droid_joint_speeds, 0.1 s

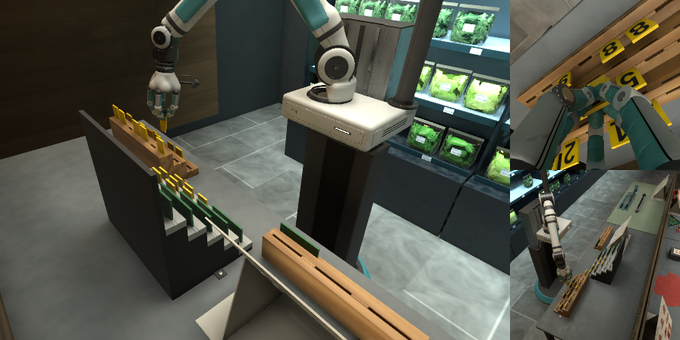R joints 49 28 105 9 42 -56, 435 -397 161, 14 0 -99, 99 0 14, 11, tips 0 -8 146, 10 -3 149, 8 14 147, -9 14 146, -11 -3 148. Torso joints 748. Base. Camera 925 573 627, -58 -61 -55, -74 68 3

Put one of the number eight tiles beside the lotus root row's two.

[-0.34, -0.36, 0.07, -0.11, 0.27, 0.45, 1.00, 0.000, 0.000, 0.000, 0.000, 0.000, 0.000, 0.000, 0.000, 0.000, 0.000, 0.000, 0.000, 0.000, 0.000, 0.000, 0.000, 0.000, 0.000, 0.00]
